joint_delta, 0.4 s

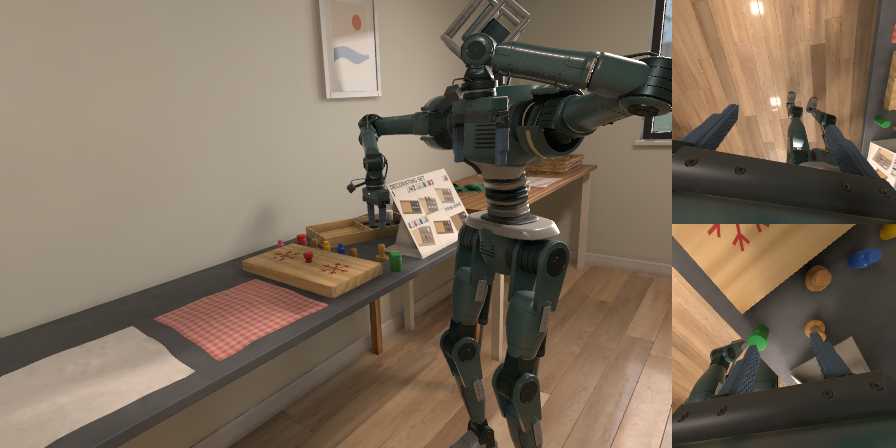R joints 93 72 -119 135 -109 71 66, 294 -271 958, 0 0 -100, -1 -100 0, 65. L joints 117 68 -91 117 -69 107 -127, 359 293 1222, 0 0 -100, 1 -100 0, 110. Torso joints 499. Base. Camera 996 1000 1336, -38 -89 -25, -91 41 -8

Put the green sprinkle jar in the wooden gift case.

R426366486537402483699500 L500500500501501500501500
